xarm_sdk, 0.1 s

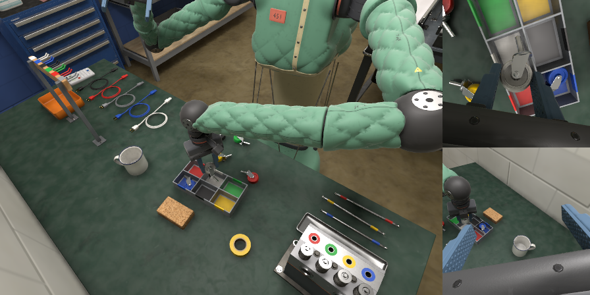R 534 -385 482, 81 46 -35, 57 -73 37, 110. L 691 -50 93, 8 11 -99, 82 -57 0, 39. Camera 1058 281 760, -52 -38 -76, -50 86 -9
right.set_servo_cartesian([533.9, -385.3, 482.1, 133.8, -59.2, 80.0])
right.set_gripper_position(850)
left.set_servo_cartesian([691.3, -49.8, 92.8, -179.8, -7.9, 55.4])
left.set_gripper_position(300)

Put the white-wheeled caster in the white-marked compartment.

right.set_servo_cartesian([533.5, -386.3, 481.9, 133.7, -59.2, 80.1])
left.set_servo_cartesian([690.5, -50.8, 70.7, -179.8, -7.9, 55.6])
left.set_gripper_position(227)
